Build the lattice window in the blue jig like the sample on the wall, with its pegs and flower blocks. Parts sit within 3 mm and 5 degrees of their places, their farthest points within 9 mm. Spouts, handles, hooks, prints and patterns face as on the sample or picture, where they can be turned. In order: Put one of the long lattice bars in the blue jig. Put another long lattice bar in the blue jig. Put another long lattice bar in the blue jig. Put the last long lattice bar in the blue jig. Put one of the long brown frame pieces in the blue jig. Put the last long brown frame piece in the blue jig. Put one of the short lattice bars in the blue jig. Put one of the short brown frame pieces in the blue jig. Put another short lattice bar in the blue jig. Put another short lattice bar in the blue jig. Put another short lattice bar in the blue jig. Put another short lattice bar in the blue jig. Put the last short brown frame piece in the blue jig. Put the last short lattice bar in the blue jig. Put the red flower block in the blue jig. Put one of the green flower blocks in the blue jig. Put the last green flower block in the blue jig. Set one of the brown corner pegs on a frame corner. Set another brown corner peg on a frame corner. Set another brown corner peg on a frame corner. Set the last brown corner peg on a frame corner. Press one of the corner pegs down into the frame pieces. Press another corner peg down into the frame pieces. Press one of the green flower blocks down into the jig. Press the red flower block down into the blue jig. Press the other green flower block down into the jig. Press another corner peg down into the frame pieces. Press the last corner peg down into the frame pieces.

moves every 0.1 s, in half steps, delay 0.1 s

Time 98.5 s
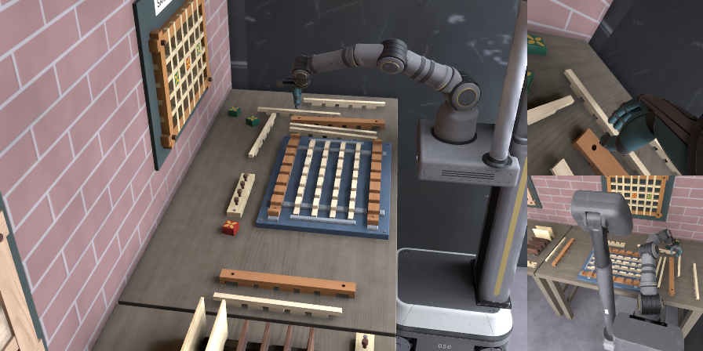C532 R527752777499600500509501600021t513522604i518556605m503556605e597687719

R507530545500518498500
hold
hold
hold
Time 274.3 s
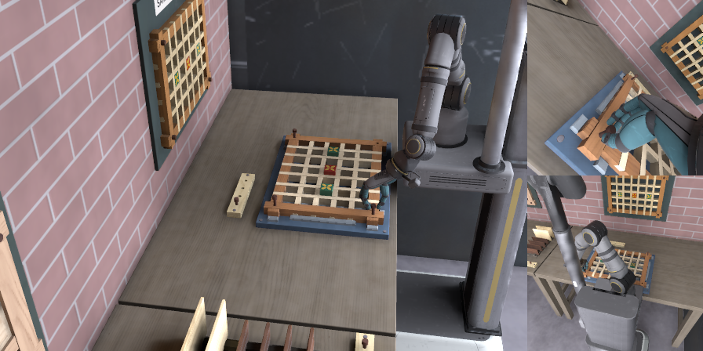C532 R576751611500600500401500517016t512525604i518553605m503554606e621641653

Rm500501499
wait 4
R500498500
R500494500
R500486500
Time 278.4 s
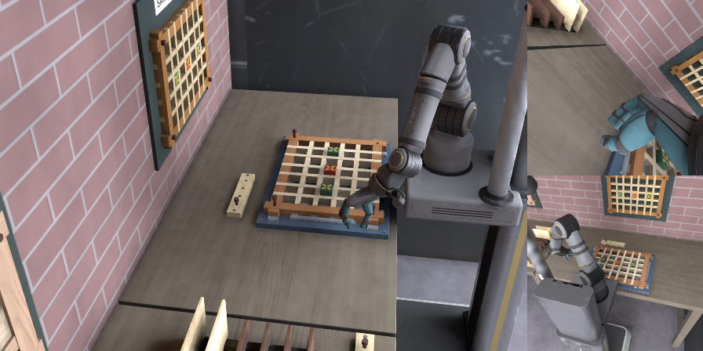C532 R557742580500600500401500517021t512523604i518556605m503556605e615637622

R392500578
R389500579
R389500579
R389502579
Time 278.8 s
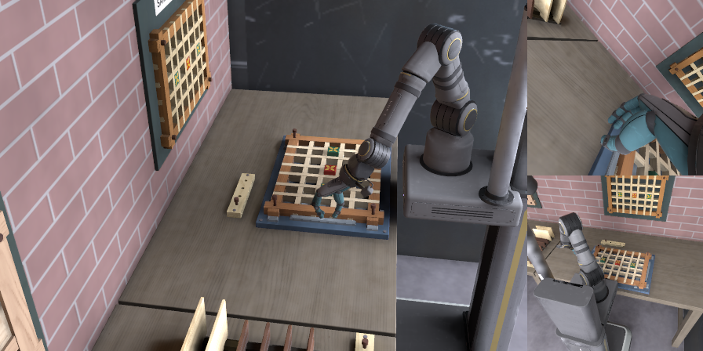C532 R538742593500600500401500517021t512523604i518556605m503556605e608639624

R392502578
R392502578
R392500578
R389500579
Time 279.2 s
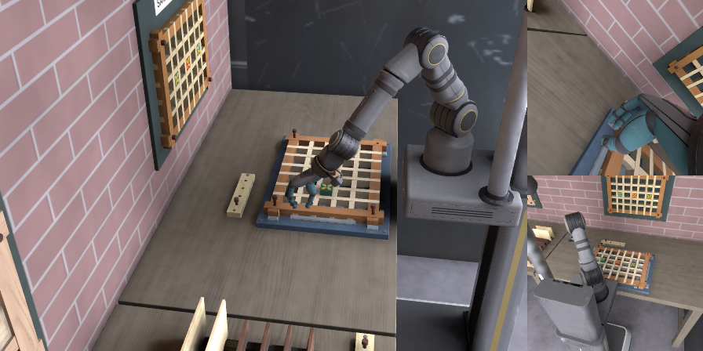C532 R520742605500600500401500517021t512523604i518556605m503556605e599642627

R389500579
R389504579
R390514577
R392526578500500500500
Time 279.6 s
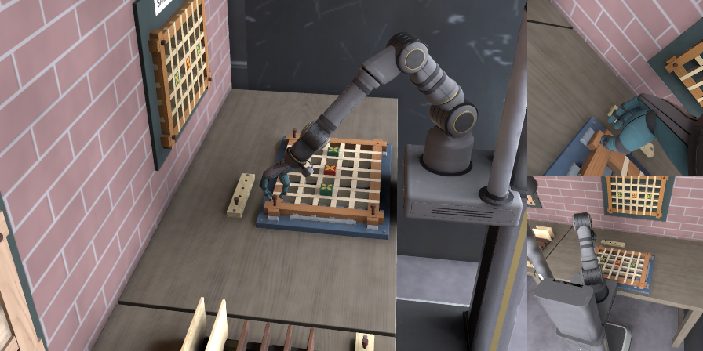C532 R505743615500600500401500517021t512523604i518556605m503556605e591646631

R392542578
R394552576
R406548569
R421538558
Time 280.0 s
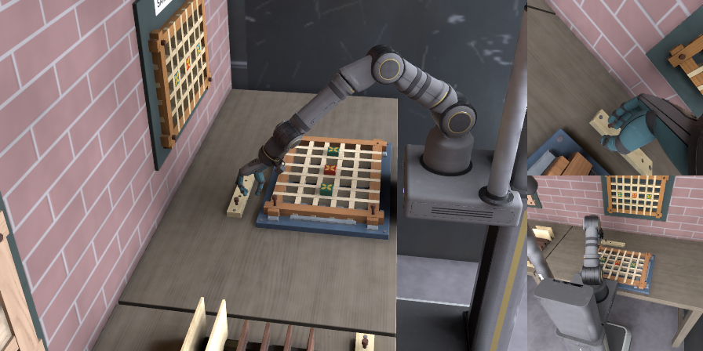C532 R486750628501600500401501517021t512523604i518556605m503556605e577660641

R444522542
R465512526
hold
R492502506
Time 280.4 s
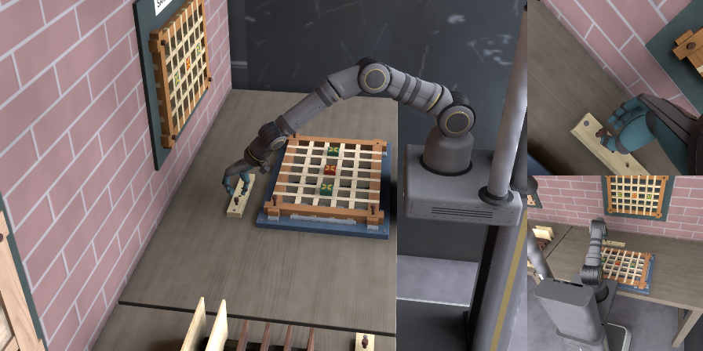C532 R479752634500600500401500517021t512523604i518556605m503556605e572668645

hold
hold
hold
R500510500
R500522500
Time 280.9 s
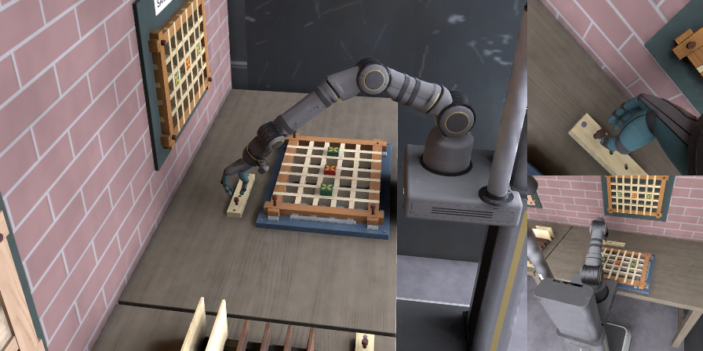C532 R478753634500600500401500517021t512523604i518556605m503556605e572668645

R500532500
R500534500t500502500i500497500m500498500
R500528500t500504500i500494500m500496500
R500522500m500496500
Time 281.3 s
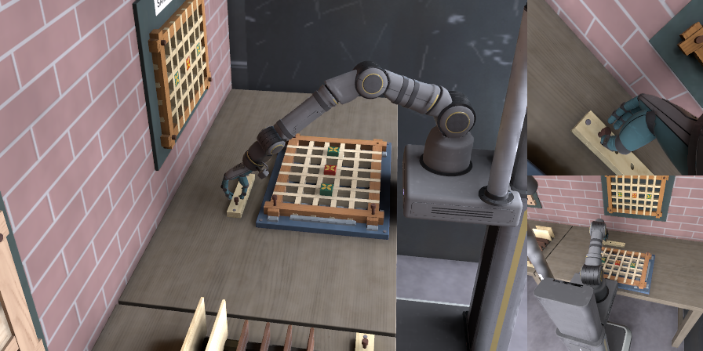C532 R478757634500600500401500517019t512523604i518555606m503556605e571670644

Rt500504500i500494500m500495500
Rt500504500m500495500
hold
Rt500501500i499498499m500500499
